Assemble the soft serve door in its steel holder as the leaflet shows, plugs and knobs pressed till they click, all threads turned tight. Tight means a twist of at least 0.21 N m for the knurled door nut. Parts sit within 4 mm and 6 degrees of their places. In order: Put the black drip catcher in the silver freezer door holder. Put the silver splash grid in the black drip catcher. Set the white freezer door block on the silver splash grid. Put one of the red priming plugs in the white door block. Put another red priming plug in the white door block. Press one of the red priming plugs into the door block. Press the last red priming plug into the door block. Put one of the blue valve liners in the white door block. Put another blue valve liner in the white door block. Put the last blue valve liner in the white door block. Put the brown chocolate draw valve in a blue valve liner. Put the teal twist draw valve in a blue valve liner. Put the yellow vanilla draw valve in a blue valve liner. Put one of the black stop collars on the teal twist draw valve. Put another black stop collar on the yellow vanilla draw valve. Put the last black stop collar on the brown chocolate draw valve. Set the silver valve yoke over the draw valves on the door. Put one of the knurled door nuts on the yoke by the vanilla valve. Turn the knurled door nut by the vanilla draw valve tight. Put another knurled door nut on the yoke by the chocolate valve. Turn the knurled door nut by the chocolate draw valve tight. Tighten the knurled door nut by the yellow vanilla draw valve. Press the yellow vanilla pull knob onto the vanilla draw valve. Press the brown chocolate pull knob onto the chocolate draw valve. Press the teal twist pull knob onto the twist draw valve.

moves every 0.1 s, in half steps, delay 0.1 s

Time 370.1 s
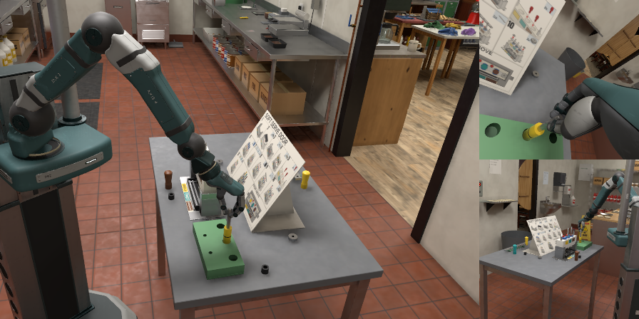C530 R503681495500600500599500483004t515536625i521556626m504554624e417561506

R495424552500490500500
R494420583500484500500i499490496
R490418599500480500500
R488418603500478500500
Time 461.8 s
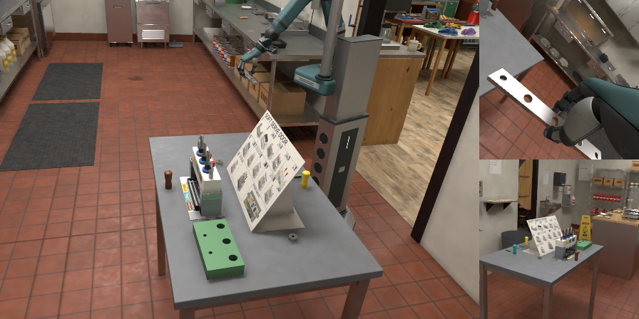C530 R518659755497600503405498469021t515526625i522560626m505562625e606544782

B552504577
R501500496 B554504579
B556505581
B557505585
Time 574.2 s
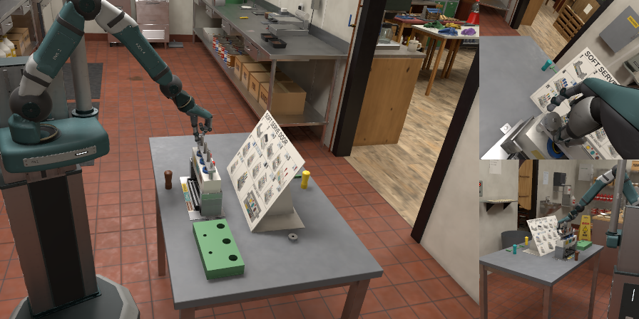C530 R473669593500600500592500539009t497530625i532562625m506545570e393553554

Rt510512499i493488497
Rt510507500i494491497
Rt510506500
Rt510506500i494492497
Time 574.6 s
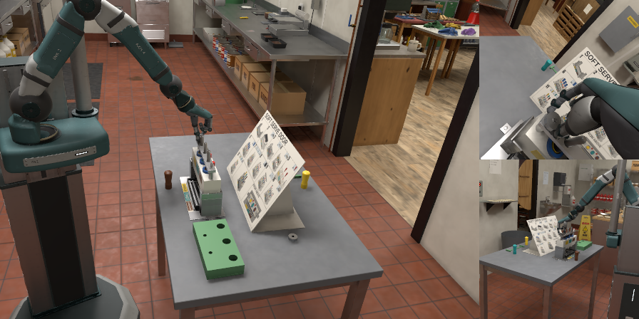C530 R473669593500600500592500539004t500533625i530559626m506545570e393553554

Rt510507500
Rt511507499
Ri495492496
Rt512507499
Ri495492497
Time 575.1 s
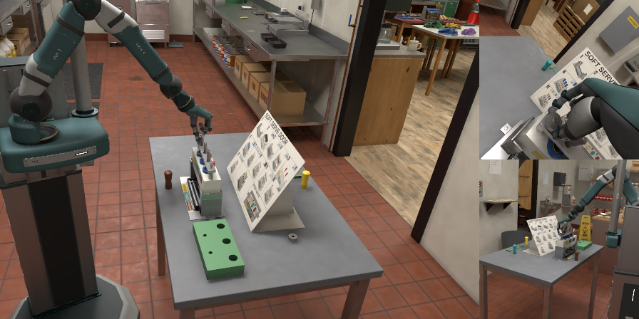C530 R473669593500600500592500539006t501532624i527560626m506545570e393553555

Rt511508499i496492497
Rt502498500i500502500
Rt500496500i502504500
Rt499496500i503504500
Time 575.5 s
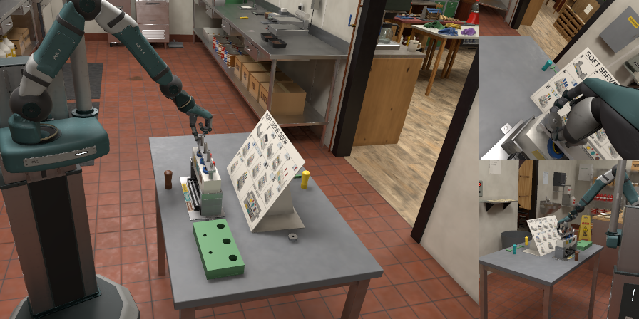C530 R473669593500600500592500540011t502528624i525563625m506545570e393553555

Rt498499500i504502500
Rt496502500i505499500
Rt494504500i505496500
Rt495504500i504496500
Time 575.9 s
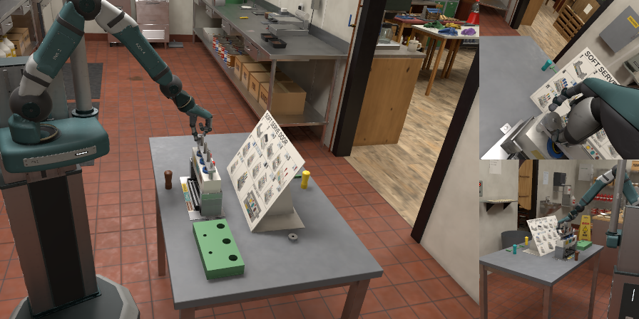C530 R473669593500600500592500539013t499527624i530565625m506545570e393553554

Rt500506500i500494499
Rt506509500i495491498
Rt510512500i492488497
Rt511507500i494491497
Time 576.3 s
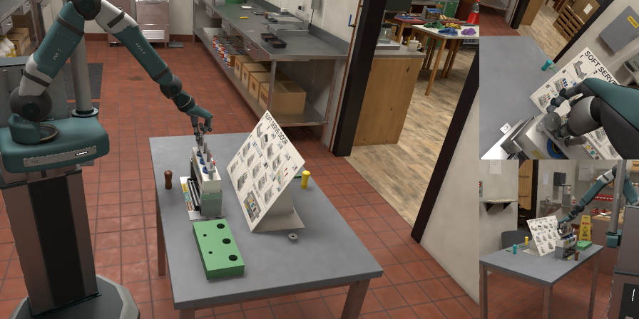C530 R473669593500600500592500539003t498534625i531559625m506545570e393553554

Ri495492497
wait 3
Rt510506500
hold
Ri495492497
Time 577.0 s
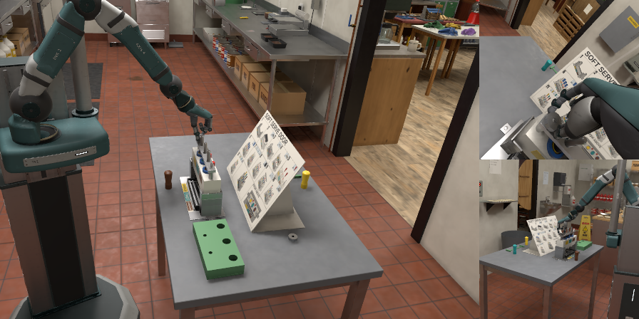C530 R473669593500600500592500539004t500533624i529559625m506545570e393553555

Rt510507500
Rt501499500i500501500
Rt499497500i503502500
Rt498496500i504503500
hold
Rt498500500i502500500
